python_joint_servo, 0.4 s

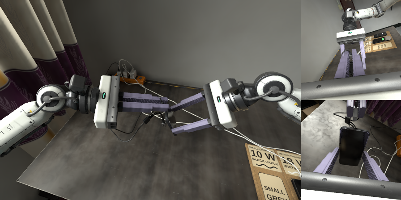R joints 56 50 -56 112 -85 61 -48, 448 -53 152, 11 73 -67, 97 6 22, 71. L joints 34 47 -38 123 -76 41 -55, 417 -5 250, 18 -97 -18, -96 -13 -26, 10. Torso joints 297. Base. Head 5 44. Camera 152 7 520, 72 6 -69, 9 -100 0
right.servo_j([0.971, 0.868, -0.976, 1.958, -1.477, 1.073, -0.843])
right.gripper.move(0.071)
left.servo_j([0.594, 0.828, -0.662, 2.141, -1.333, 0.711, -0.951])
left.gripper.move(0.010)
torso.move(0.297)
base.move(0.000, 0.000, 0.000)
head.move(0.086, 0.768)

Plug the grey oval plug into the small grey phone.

right.servo_j([0.969, 0.863, -0.969, 1.951, -1.468, 1.072, -0.926])
right.gripper.move(0.061)
left.gripper.move(0.000)
head.move(0.087, 0.766)
